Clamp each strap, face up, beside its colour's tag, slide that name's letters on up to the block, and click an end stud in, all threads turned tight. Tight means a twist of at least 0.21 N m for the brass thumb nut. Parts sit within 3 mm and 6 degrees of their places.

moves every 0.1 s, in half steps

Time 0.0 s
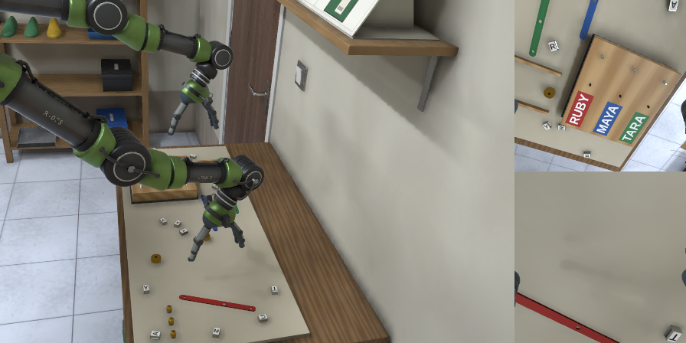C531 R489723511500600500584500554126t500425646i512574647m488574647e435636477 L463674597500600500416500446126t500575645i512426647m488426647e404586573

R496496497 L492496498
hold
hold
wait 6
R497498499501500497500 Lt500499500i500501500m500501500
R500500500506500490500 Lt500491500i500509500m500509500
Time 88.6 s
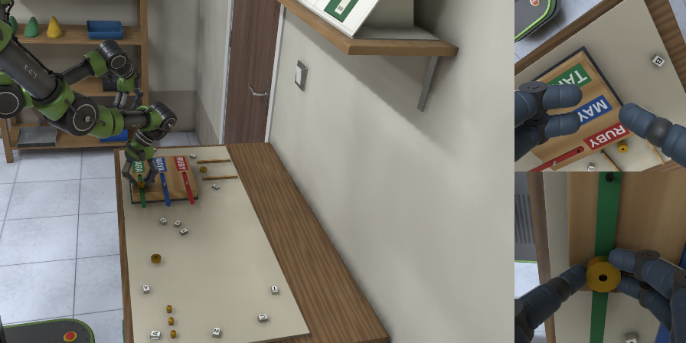C531 R422725591501600499595499532018t500482644i512515645m488519646e393639530 L403690646503600499539499592026t500522629i512479631m488479631e325657584

R503498501503634501500
R503498501503634501500
R503498501503634501500
R503498498504634500500
R503498498504634500500
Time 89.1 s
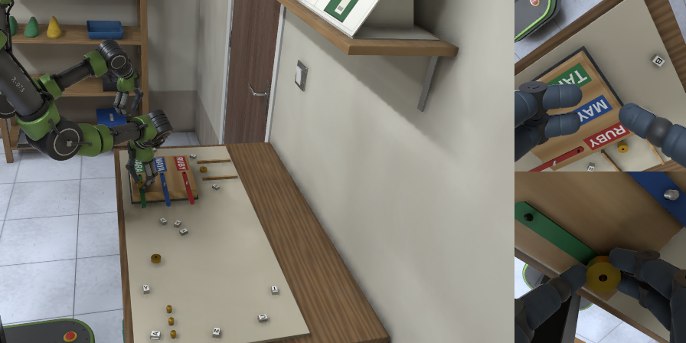C531 R423725591500600498585499448018t500482644i512515645m488519646e387648516 L403689646503600499539499592026t500522629i512479631m488479631e325657584

R503498496503634498500
R503498496503634498500
R502498495503632498500
R502498495503628498500
R502498495503624498500
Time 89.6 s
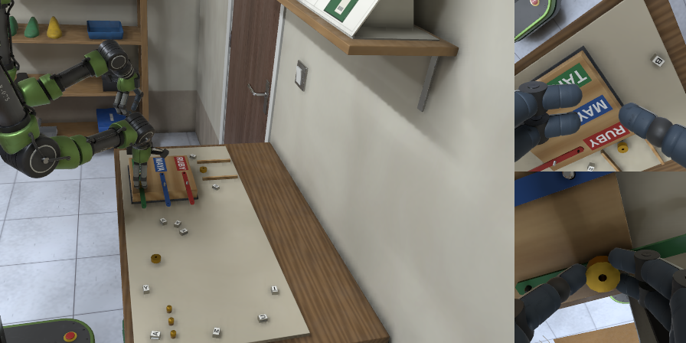C531 R423725591499600498506498400018t500482645i512515645m488519646e376654504 L403690646503600499539500592026t500522629i512479631m488479631e325657584

R501498497505594497500
R501496497505556497500
hold
Rt500508498i500497499m500494499
Rt500506498i500498499m500495499
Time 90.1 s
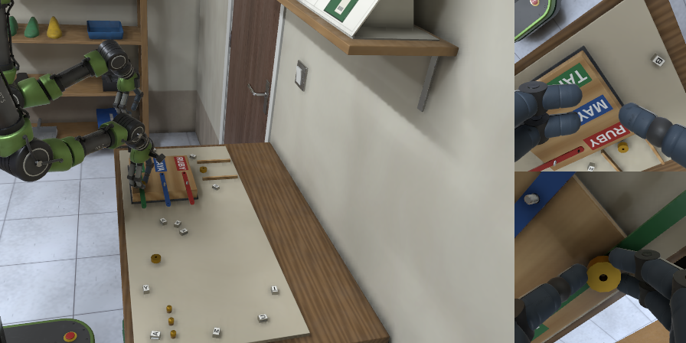C531 R424724591500600500464500407019t500482645i512516646m488520647e373655501 L403690646503600499539499592026t500522629i512479631m488479631e325657584

R499498498
R499498498499498498500t500504499m500496499
R499498498499496498500t500501500i500499500m500499500
R499498498500482500500t500499500i500501500m500501500
R499498498500448500500t500498500i500502500m500502500
R499498498500414500500t500496500i500503500m500504500
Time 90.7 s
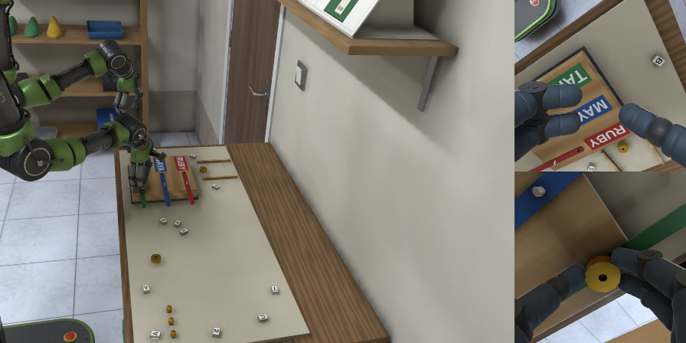C531 R424725590500600499481499402022t500480645i512517646m488521647e373655501 L403689646503600499539499592026t500522629i512479631m488479631e325657584

R497498499500386500500t500496500i500504500
R498498501500374500500m500502500
R497498502503368501500t500498500i500503500
R497498502503368501500
R497496502501368502500t500499500i500502501
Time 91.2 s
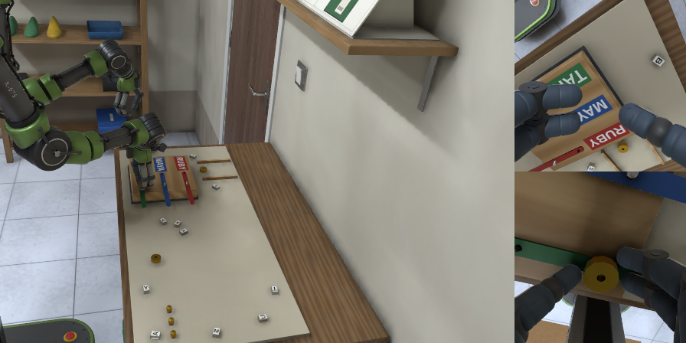C531 R423725591501600500559499419029t500476645i512521646m488524647e382652509 L403689646503600499539499592026t500522629i512479631m488479631e325657584

R496496500500368500500t500499500
R496496500500368500500i500502500
R495498498501368502500i500501500
R495498496499368503500
R495498496498368501500
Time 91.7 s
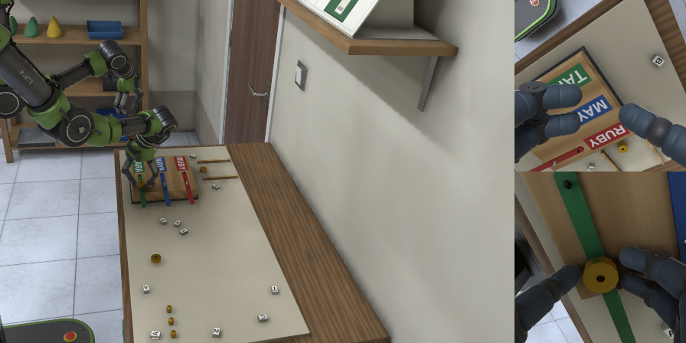C531 R423725591501600501599499513031t500475645i512523646m488524647e391643524 L403690646503600499539499592026t500522629i512479631m488479631e325657584

R495496496498370501500
R495496496498370501500
R496496493498368501500
R496498493500368500500
R497498495500368500500
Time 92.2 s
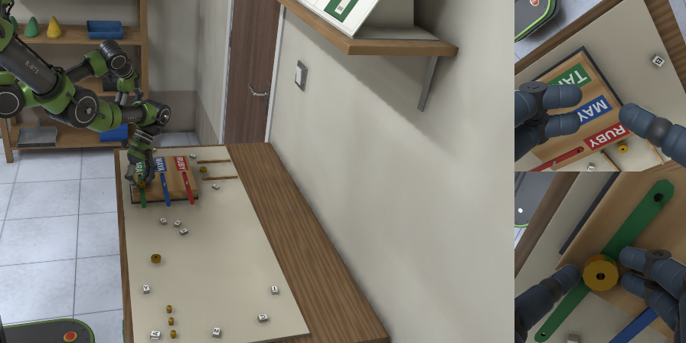C531 R423724590500600501546499589031t500475645i512523646m488524647e392636535 L403690646503600499539499592026t500522629i512479631m488479631e325657584

R497498495499368498500
R499498494499368498500
R499498494499368498500
R501498493499368498500
R502498495499368498500
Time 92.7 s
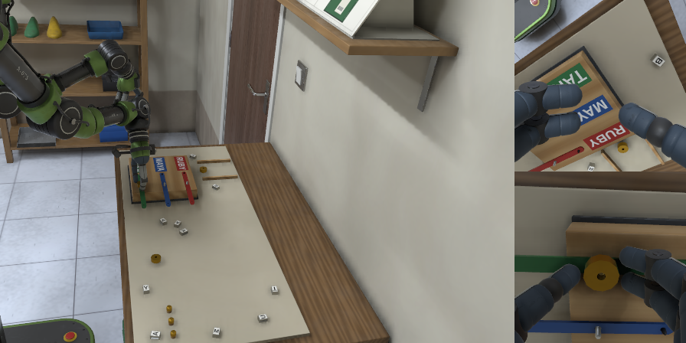C531 R423724590499600501453499588031t500475645i512523646m488524647e383642530 L403689646503600499539499592026t500522629i512479631m488479631e325657584

R502498495499368498500
R503498496499368498500
R501498497499368498500
R501498497501370497500
R501500497502370499500
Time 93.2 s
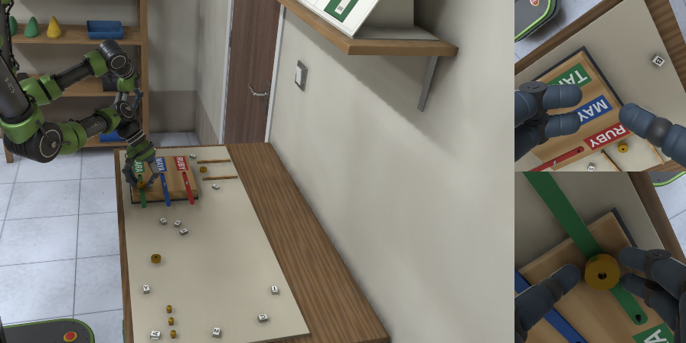C531 R423724590499600500401499511031t500475645i512523646m488524647e375651515 L403689646503600499539499592026t500522629i512479631m488479631e325657584

R503500496502376499500
R503498498501412497500
R502498499501452497500
hold
hold
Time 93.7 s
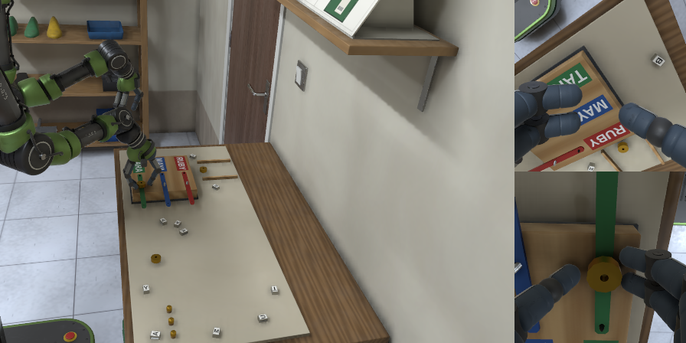C531 R424724590500600500407500463031t500475645i512523646m488524647e372654506 L403689646503600499539499592026t500522629i512479631m488479631e325657584

hold
hold
Rt500508500i500492500m500491500
Rt500502499i500498499m500497499
Rt500511496i500491497m500491497
Rt500518492i500486495m500485494
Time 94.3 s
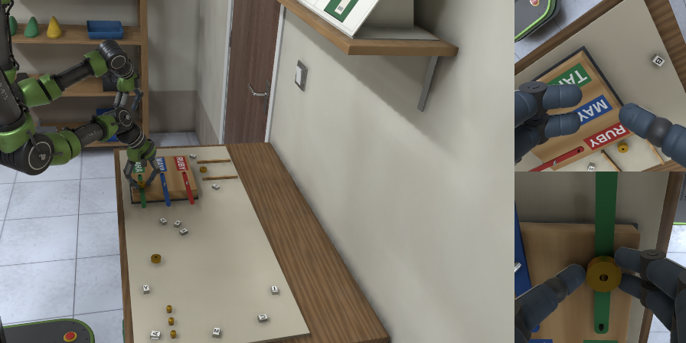C531 R424724590500600500407500463022t500480644i512519645m488520646e372654506 L403689646503600499539499592026t500522629i512479631m488479631e325657584

R499498498t500524489i500482493m500479492
Rt500516493i500489496m500484494
R498496497500524500500t500514495i500491497m500485495
R495496496500566500500
R495498496500606500500
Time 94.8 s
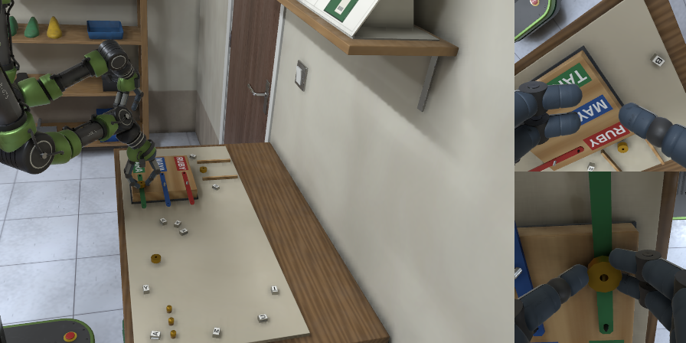C531 R424725590500600500403500475017t500483644i512515645m488519646e372654507 L403689646503600499539499592026t500522629i512479631m488479631e325657584

R495498496502628499500t500516494i500490497m500484495
R494498497500636500500t500519492i500488496m500483494
R495498498500638500500t500521490i500486495m500481492
R495498498498638501500t500522489i500485494m500480491
R496498500497636499500i500486494m500480492
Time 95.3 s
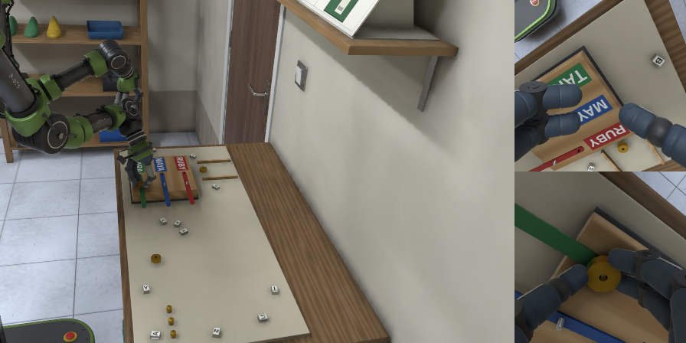C531 R423725589500600501425499566016t500483643i512514645m488518646e378647523 L403689646503600499539499592026t500522629i512479631m488479631e325657584

R496496500498636501500
R496496500498636501500
R497496502500638500500
R497496502498638501500
R497496504501638502500
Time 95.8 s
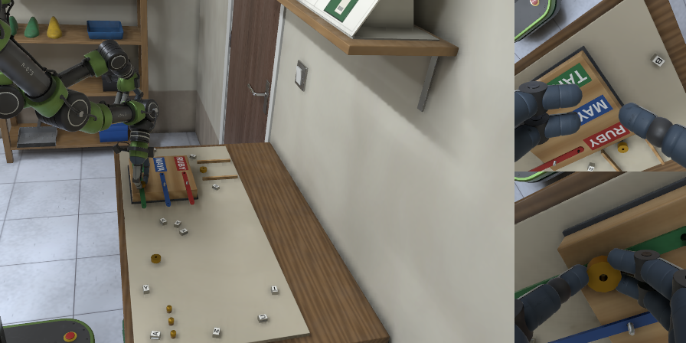C531 R422725590501600500514500599016t500483643i512514645m488518646e388638535 L403690646503600499539499592026t500522629i512479631m488479631e325657584

R499496503501636502500
R499496503501636502500
R501496502501638502500
R502496503503638501500
R504496503503638501500
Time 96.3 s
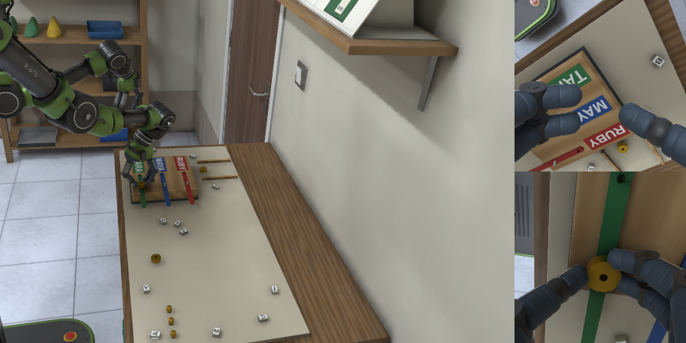C531 R422725590501600499591499542016t500483643i512514645m488518646e393639530 L403690646503600499538499592026t500522629i512479631m488479631e325657584

R503496501504638503500
R503496501504638503500
R504496500503638501500
R503496498503638501500
R503496498504614500500
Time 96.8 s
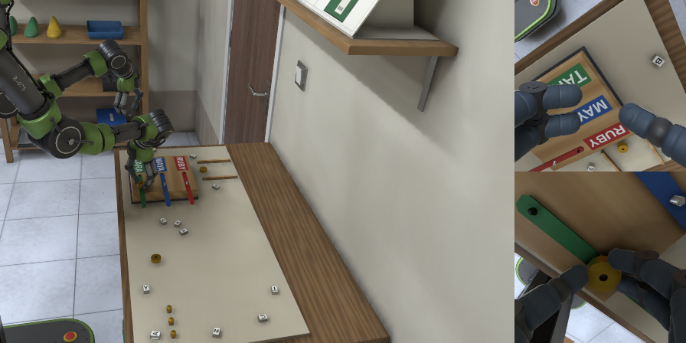C531 R423725591500600498584499446016t500483643i512514645m488518646e386649515 L403690646503600499538500592026t500522629i512479631m488479631e325657584

R501496497504572500500
hold
Rt500522490i500488495m500477490
hold
R497496495502502499500
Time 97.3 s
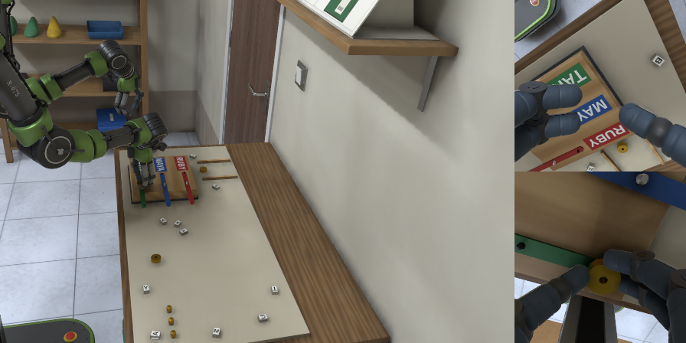C531 R423725591500600500564500423014t500484643i512511644m488519646e383651510 L404690646503600499539500592026t500522629i512479631m488479631e325657584

R497496495502504499500
R497498495502518499500
R497498495502534499500
R497498495500546500500
R496496493501548502500i500491496m500476490
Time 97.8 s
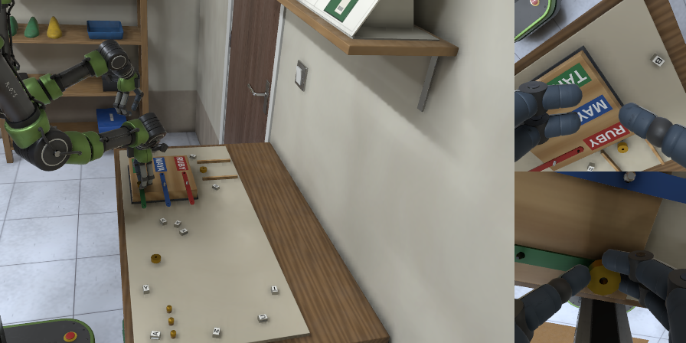C531 R424725591500600500555500416014t500484643i512510644m488519646e381652508 L403690646503600499539500592026t500522629i512479631m488479631e325657584

R494496494501534502500
R494496494503520501500
R494498494502508499500
hold
hold
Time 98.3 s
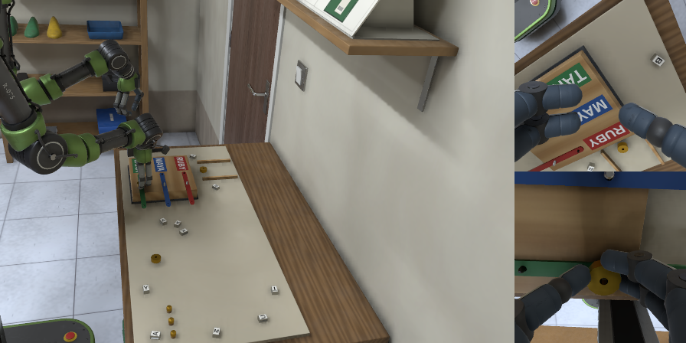C531 R424725591500600500538500408013t500484643i512509644m488519647e379653507 L404690646503600499539500592026t500522629i512479631m488479631e325657584

R494498494500518500500t500524488i500491496m500472487
R494498494500534500500t500526487i500489495m500471486
R494498494500548500500t500527486i500488494m500470485
R494496494502548499500i500489495m500469485
R494496494503536501500
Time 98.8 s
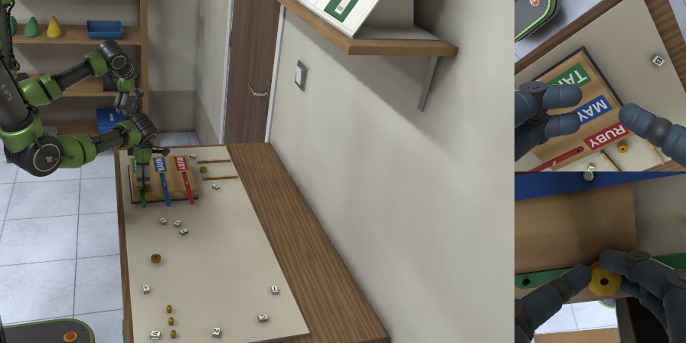C531 R424725591500600499518499402012t500485643i512508643m488520647e377654505 L404690646503600499539500592026t500522629i512479631m488479631e325657584

hold
hold
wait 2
Rt500514494i500496498m500483494
R493498495500504500500t500499500i500500501m500499500
Rt500499500i500501500m500501500
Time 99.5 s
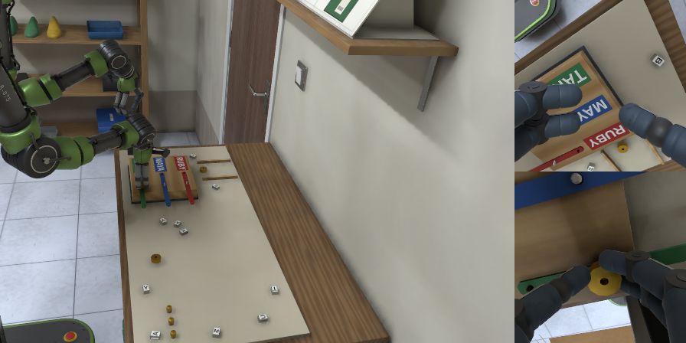C531 R424725591500600500510500401014t500484643i512508644m488521647e376654504 L404690646503600499539499592026t500522629i512479631m488479631e325657584

Rt500498500i500503500m500502500
Rt500497500i500504500m500503500
Rt500493501i500514501m500506500
Rt500491501i500518502m500504499
R491498496t500495501i500521502m500502499
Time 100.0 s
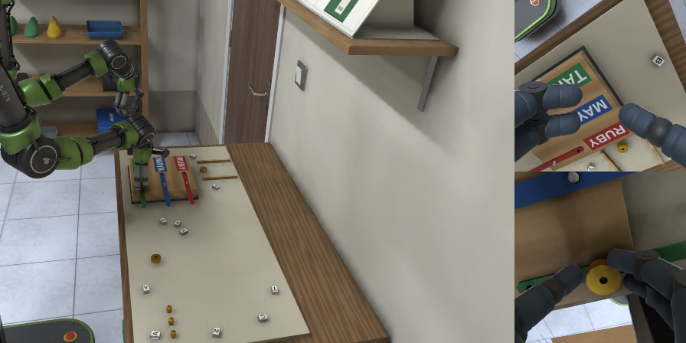C531 R424725591499600500509500400029t500476644i512518645m488526647e376654503 L403690646503600499539499592026t500522629i512479631m488479631e325657584

Rt500497501i500512502
Ri500503501
R502498499i500498501
hold
R501488497
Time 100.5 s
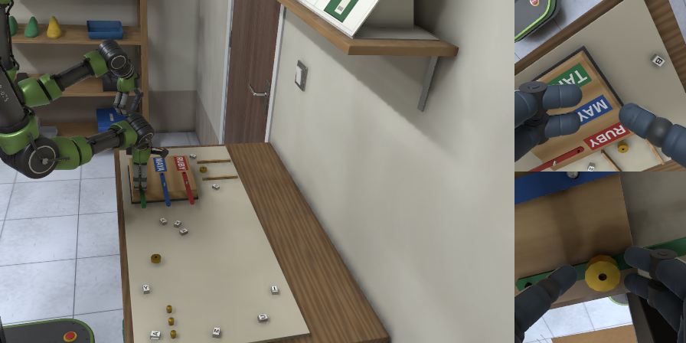C531 R423724591500600500509500400037t500473645i512527647m488526646e376654503 L403690646503600499539499592026t500522629i512479631m488479631e325657585

R501468493502498499500
R506456469502490499500
R518456430499478498500
R531470391499464498500
R542482365499456498500
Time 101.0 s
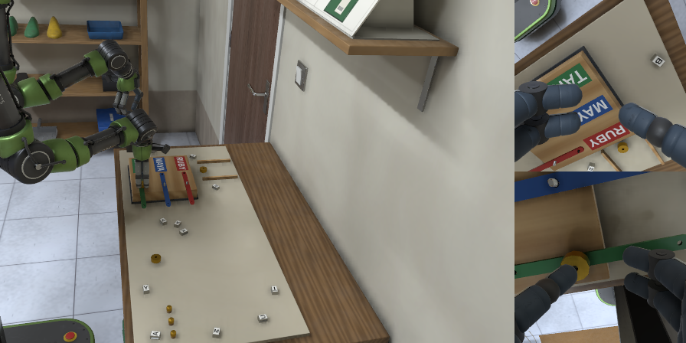C531 R426717582501600500519500402036t500473645i512526647m488526646e374656498 L403690646503600499539499592026t500522629i512479631m488479631e325657584

R545492351499452498500
R545496347499452498500
R544500345499452498500
R544502345497452499500
R545510347497450499500
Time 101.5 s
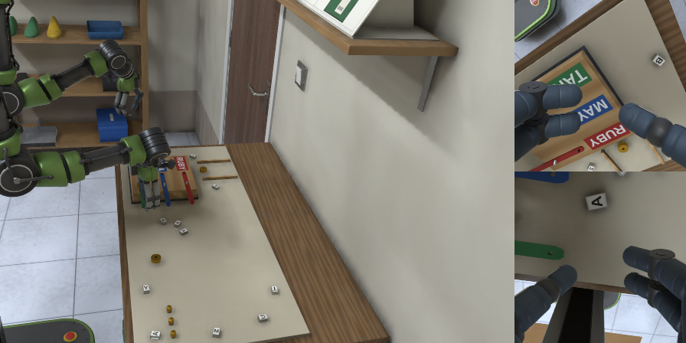C531 R436717550502600501552500415036t500473645i512526647m488526646e371657488 L403689646503600499539499592026t500522629i512479631m488479631e325657584

R546518348497450499500
R545528354497452499500
R540538366497456499500
R533538390497462499500
R522534421497472499500
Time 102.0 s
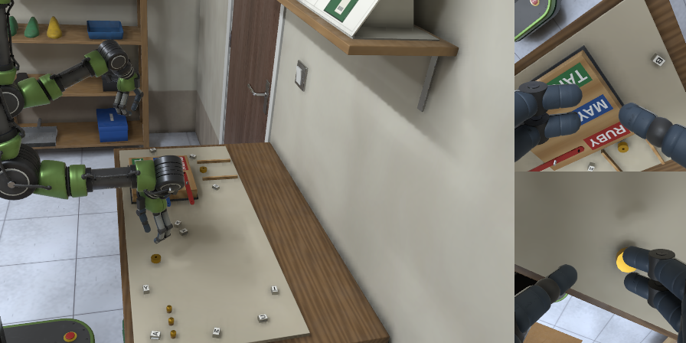C531 R445723521502600501577499437036t500473645i512526647m488526646e374657486 L403689646503600499539499592026t500522629i512479631m488479631e325657584

R514524451499482498500
hold
hold
hold
R499500498498500501500
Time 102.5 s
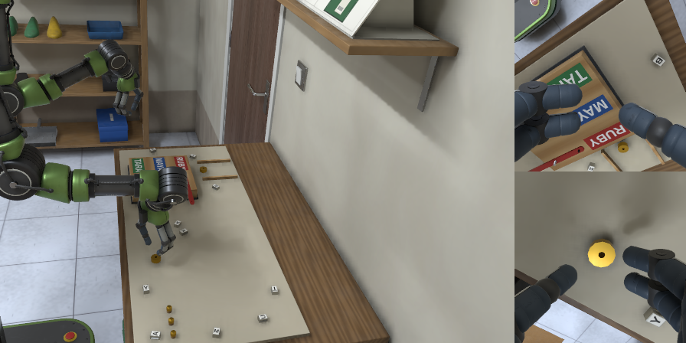C531 R447726515503600501582498443036t500473645i512526647m488526646e376657486 L403689646503600499539499592026t500522629i512479631m488479631e325657584

hold
hold
R497514499
R498528501499500503500
R498542501
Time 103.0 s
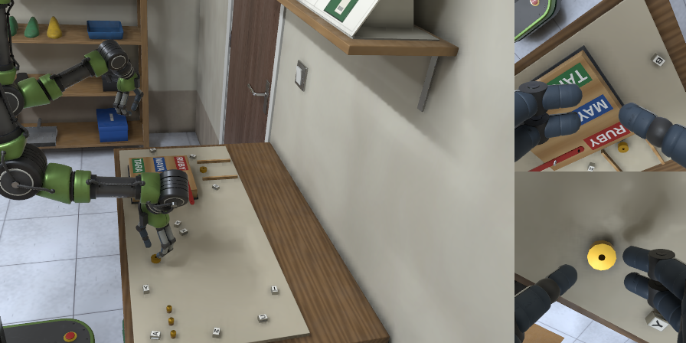C531 R447729514502600501582499443036t500473645i512526647m488526646e377657486 L403689646503600500539499592026t500522629i512479631m488479631e325657584

R500544500497500504500
R500538500499500503500
R500530500
R497518499
hold
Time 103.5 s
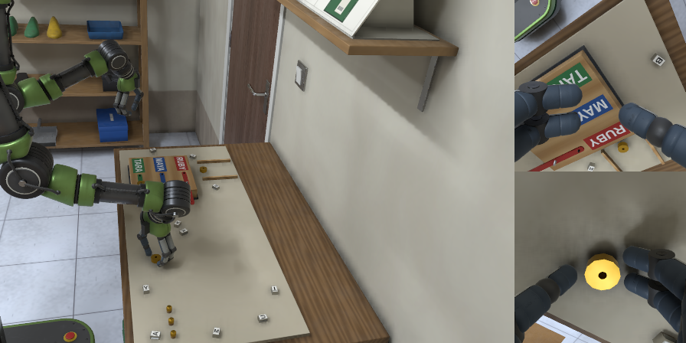C531 R447736515500600500582500443036t500473645i512526647m488526646e381656487 L403689646503600500539499592026t500522629i512479631m488479631e325657584

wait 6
R500500500
hold
hold
hold
Rt500504500i500496500m500497500
